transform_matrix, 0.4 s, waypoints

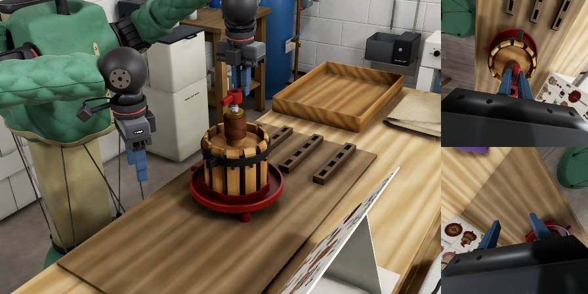R 818 -320 1115, 0 0 -100, -92 40 0, 62. L 807 23 1169, 0 1 -100, 99 16 0, 14. Camera 1528 -812 1629, -60 63 -49, 73 68 -3
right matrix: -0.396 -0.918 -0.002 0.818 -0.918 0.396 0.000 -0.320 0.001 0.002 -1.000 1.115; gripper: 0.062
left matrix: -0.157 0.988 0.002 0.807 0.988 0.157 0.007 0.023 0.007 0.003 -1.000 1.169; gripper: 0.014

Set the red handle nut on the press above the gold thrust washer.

right matrix: -0.396 -0.918 -0.003 0.818 -0.918 0.396 0.000 -0.320 0.002 0.003 -1.000 1.115
left matrix: -0.157 0.988 0.002 0.807 0.988 0.157 0.005 0.024 0.004 0.003 -1.000 1.162; gripper: 0.000
